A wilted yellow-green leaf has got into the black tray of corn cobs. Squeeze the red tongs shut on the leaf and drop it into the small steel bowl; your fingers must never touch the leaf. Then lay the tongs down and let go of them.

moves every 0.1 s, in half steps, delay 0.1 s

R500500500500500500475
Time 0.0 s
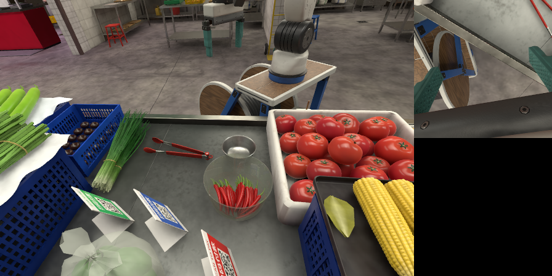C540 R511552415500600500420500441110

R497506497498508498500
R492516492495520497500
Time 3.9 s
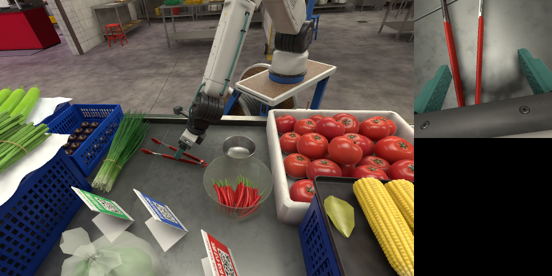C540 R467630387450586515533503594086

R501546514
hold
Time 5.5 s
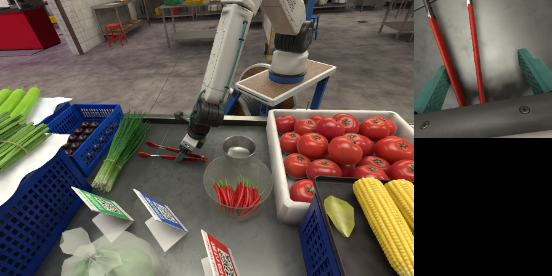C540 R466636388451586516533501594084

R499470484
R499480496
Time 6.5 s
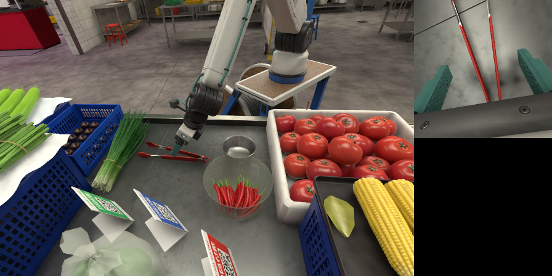C540 R466621382451586516533502594084

hold
R492516502500498500500
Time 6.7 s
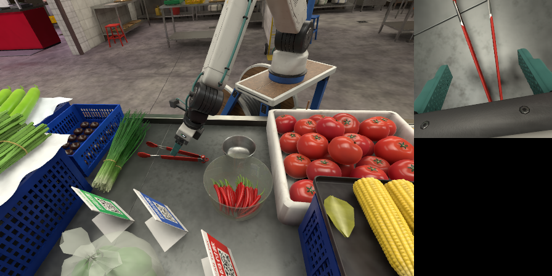C540 R466621382451586516533502594084

R487532505502496500500
R485544505502496500500
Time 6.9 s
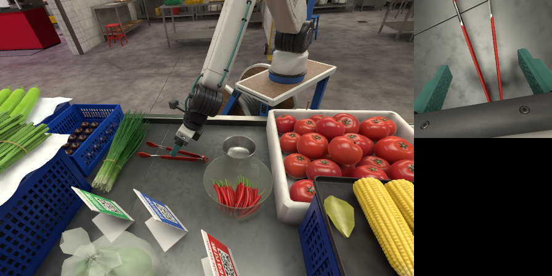C540 R464624383451586516532501595084

R487548505502496500500
R491546504502496500500
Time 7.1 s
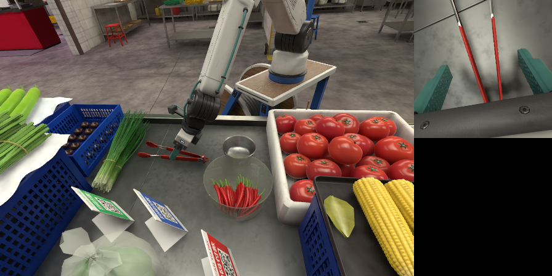C540 R463630383451586516530500595084

R494534501
R498526500
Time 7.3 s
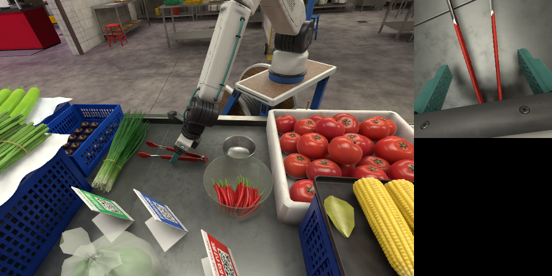C540 R462633384451586515529500596084

R500520500
R500510500
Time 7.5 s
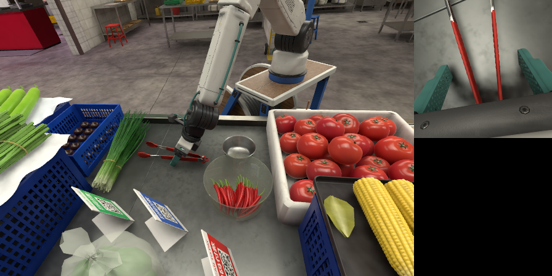C540 R462636384451586515529500596084

hold
hold
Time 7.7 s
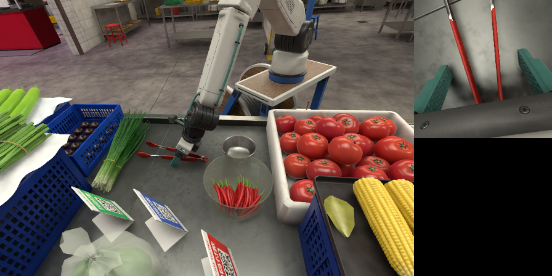C540 R462636383451586515529500596084

R500504500500500498460
R500504500500500498460
R500504500500500500460
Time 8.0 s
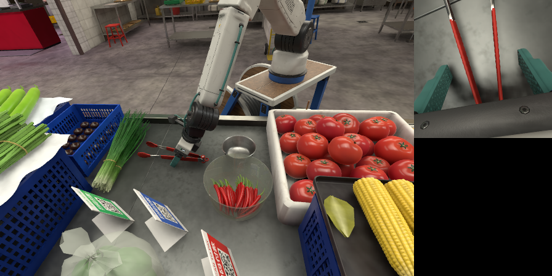C540 R462636383451586515529500596084

hold
R500504500500500500460
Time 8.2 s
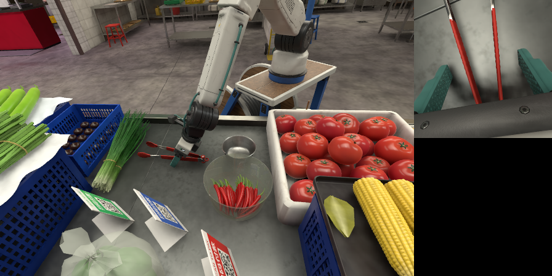C540 R462636383451586515529500596069

R500504502500500500470
hold
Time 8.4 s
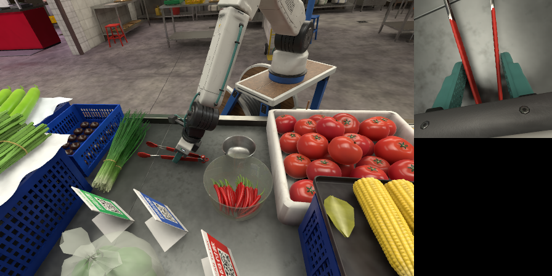C540 R462636383451586515529500596043

hold
hold
